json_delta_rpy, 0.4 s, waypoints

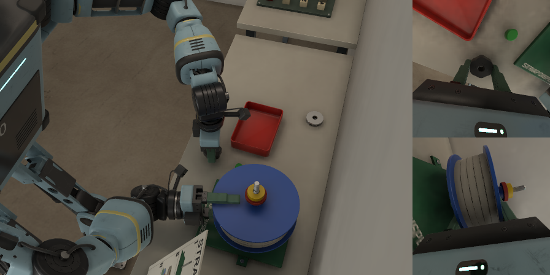R 579 62 89, 97 26 0, 0 0 100, 62. L 465 234 31, -1 0 -100, 26 -96 0, 47. Base. Camera 717 -392 1020, -23 54 -81, 95 32 -5

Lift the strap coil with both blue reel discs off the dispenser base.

{"right": {"position": {"x": -0.3, "y": -0.6, "z": -0.3}, "rotation": {"roll": 0.0, "pitch": 0.0, "yaw": -0.1}, "grip": 0.20}, "left": {"position": {"x": 0.1, "y": 0.2, "z": -14.4}, "rotation": {"roll": -0.1, "pitch": -0.1, "yaw": 0.4}, "grip": 0.34}, "base": {"forward": 0.1, "left": 0.2, "turn_left": 0.0}}
